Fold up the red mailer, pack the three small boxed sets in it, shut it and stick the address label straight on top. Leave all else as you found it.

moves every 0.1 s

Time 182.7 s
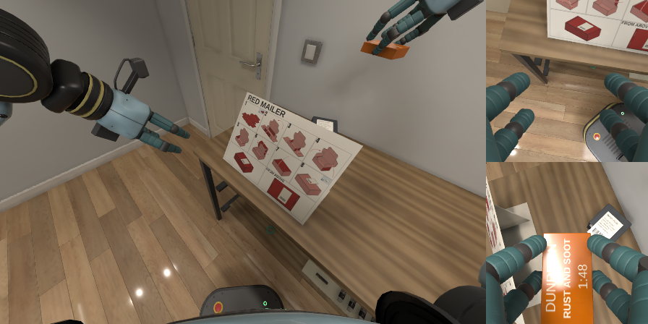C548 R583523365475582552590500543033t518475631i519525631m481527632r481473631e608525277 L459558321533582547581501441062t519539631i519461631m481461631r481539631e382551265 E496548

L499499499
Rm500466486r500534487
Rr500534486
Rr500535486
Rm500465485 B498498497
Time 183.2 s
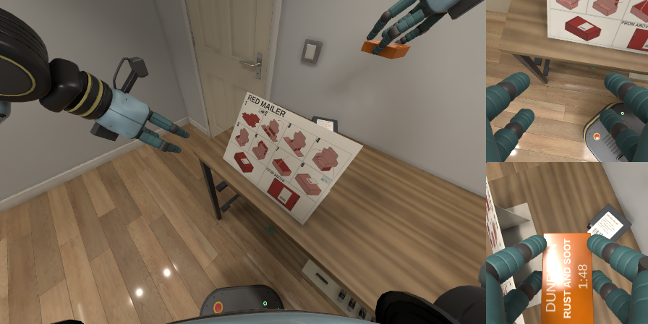C548 R583523365475582552590500543033t518475631i519525631m481527632r481473631e608525277 L458557321533582547581501441062t519539631i519461631m481461631r481539631e382551265 E496548

B494493489
Rr500536485 B488485478
Rm500464485 B482477467
Rm500464484 B476470456
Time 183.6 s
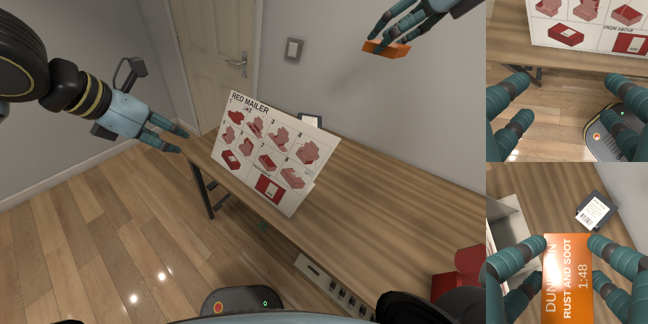C548 R583523364475582551590500543033t518475631i519525631m481527632r481473631e607525279 L459558321534582546581500441062t519539631i519461631m481461631r481539631e381551263 E496548

Rm500463484 B470465447
Rr500537484 B465460438
Rm500463483 B461455431
B458451426
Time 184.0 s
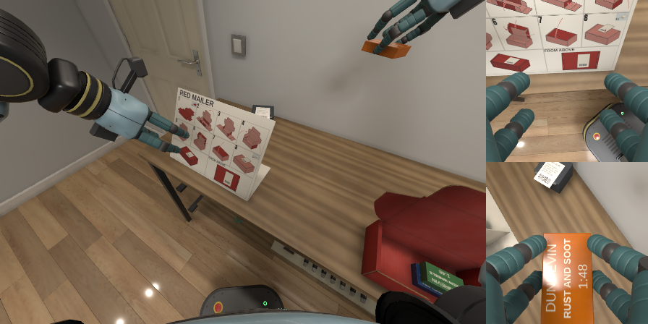C548 R583523364475582551590500543033t518475631i519525631m481527631r481473631e604525281 L459557321534582546581501441062t519539631i519461631m481461631r481539631e378551262 E496548

Rm500462483r500538483 B455449422
B454448419
R500499497m500462482 B453447417
Rr500539482 B453447418
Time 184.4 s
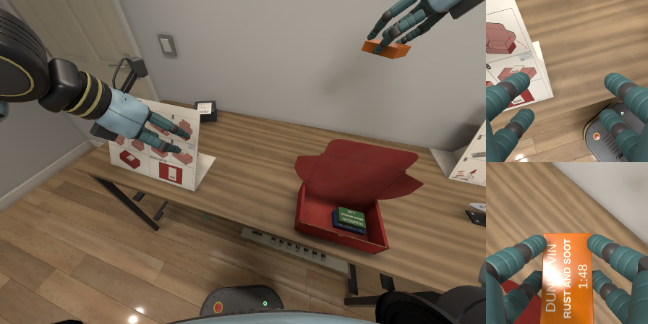C548 R583523364475582551590501543033t518475631i519525631m481527631r481473631e603525281 L458557321533582546581501441062t519539631i519461631m481461631r481539631e377551262 E496548

Rm500461482 B454449421
B457452425
B461455431
Rr500540482 B465459438
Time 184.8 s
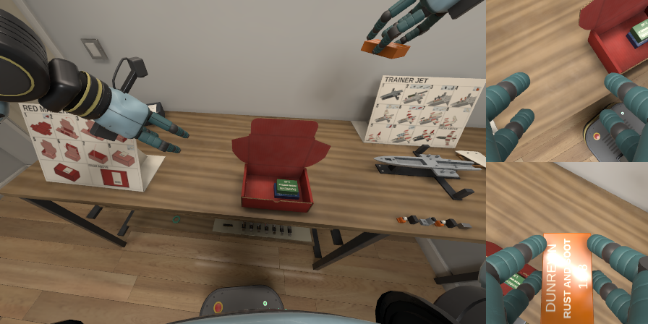C548 R582523365475582552590501543033t518475631i519525631m481527631r481473631e603525281 L458557321533582547581501441062t519539631i519461631m481461631r481539631e377551264 E496548

Rm500460482 B470464446
B475470454
B481477465
B487484476
